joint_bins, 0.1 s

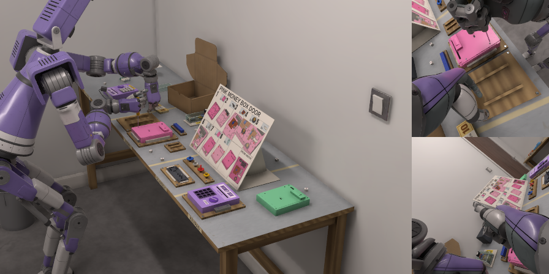R joints 44 14 -60 116 108 85 -24, 499 -27 159, 95 31 1, 31 -95 10, 0, tips 66 95 80, 23 44 59, 6 42 51, -12 42 47. L joints 95 19 -63 81 63 -101 -32, 530 81 69, -5 57 -82, -8 81 57, 18, tips 15 -24 124, 15 -70 125, 7 -43 74, -10 -40 66. Torso joints 374. Base. Camera -324 -2287 1122, 40 81 -44, 90 -44 0

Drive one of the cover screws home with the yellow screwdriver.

132 113 133 111 117 147 127 0 128 128 128 128 128 128 128 128 128 128 128 128 128 128 128 128 128 128 128 48 128 128 128 128 128 128 128 128 128 128 128 128 128 128 128 128
